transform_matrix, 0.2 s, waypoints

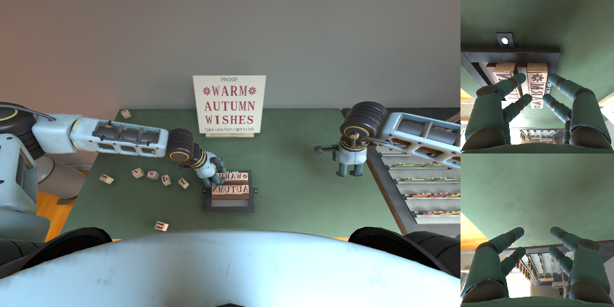R 342 -382 118, -4 -39 -92, 99 -12 1, 39, tips 18 -27 131, 19 27 131, -19 28 131, -19 -27 131. L 332 40 50, 0 -39 -92, 100 0 0, 32, tips 18 23 131, 19 -25 131, -19 -16 129, -19 16 129. Base. Head 0 60. Camera 119 -1 585, 50 0 -87, 0 -100 0
right matrix: 0.114 0.993 -0.041 0.342 0.915 -0.121 -0.386 -0.382 -0.388 0.006 -0.922 0.118; gripper: 0.039; thumb: 0.018 -0.027 0.131; index: 0.019 0.027 0.131; middle: -0.019 0.028 0.131; ring: -0.019 -0.027 0.131
left matrix: -0.005 1.000 -0.003 0.332 0.920 0.004 -0.391 0.040 -0.391 -0.005 -0.920 0.050; gripper: 0.032; thumb: 0.018 0.023 0.131; index: 0.019 -0.025 0.131; middle: -0.019 -0.016 0.129; ring: -0.019 0.016 0.129
base: 0.000 0.000 0.000
head: -0.001 1.050

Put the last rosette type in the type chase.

right index: 0.019 0.028 0.131; middle: -0.019 0.027 0.131
left matrix: -0.005 1.000 -0.002 0.333 0.920 0.004 -0.392 0.040 -0.391 -0.004 -0.920 0.067; gripper: 0.031; index: 0.019 -0.024 0.131; middle: -0.019 -0.020 0.130; ring: -0.019 0.021 0.131
head: 0.001 1.049
